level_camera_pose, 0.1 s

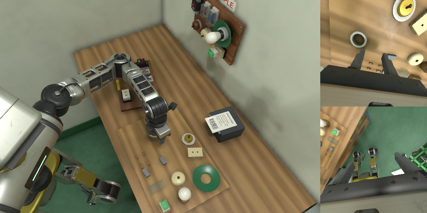R -153 602 -12, 0 100 0, -22 0 -98, 110. L -18 852 444, 0 100 0, 53 0 -85, 46. Base. Camera 933, -1 82 57, 100 1 0
R462650247500600500478500402110 L496713361500600500553500415046 B500500500

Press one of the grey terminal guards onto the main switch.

L498714349500600500556500417046
